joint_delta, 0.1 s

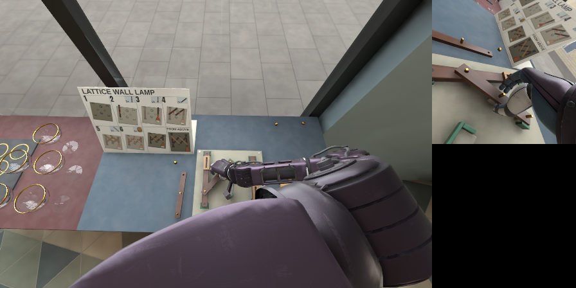R joints 10 49 -71 111 -8 -43 61, 302 -117 41, -1 2 -100, 90 44 0, 31, tips 12 17 105, 20 61 105, 6 62 105, -8 34 51, -18 34 47. Torso joints 848. Base. Head -22 63. Camera 108 -27 749, 42 -17 -89, -38 -92 0

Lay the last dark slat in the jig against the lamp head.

R500500500500500500500505t500497500i500502500m500502500r500500502l500500501
